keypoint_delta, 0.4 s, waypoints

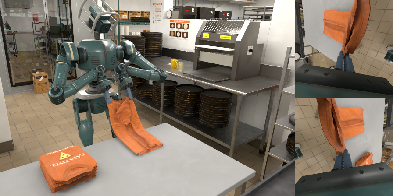R -227 488 1362, 32 82 -47, 46 -57 -68, 4. L -102 490 1445, 32 82 -47, -46 57 68, 5. Base. Camera 675, 1 32 95, 100 -2 0

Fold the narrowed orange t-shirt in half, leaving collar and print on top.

R513467479490509517487518521 L515466480486510517484519521 B500500500
